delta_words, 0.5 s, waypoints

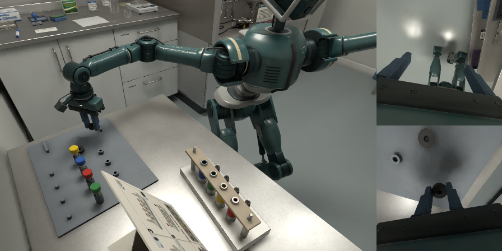R -337 546 655, -1 100 0, -95 -1 30, 28. L 642 316 662, 0 100 0, -94 0 -35, 110. Base. Camera 606, 2 63 77, 100 -3 0

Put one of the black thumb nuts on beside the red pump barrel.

R right 135 up 32 near 104 ccw 33 close 28 L right 0 B500500500
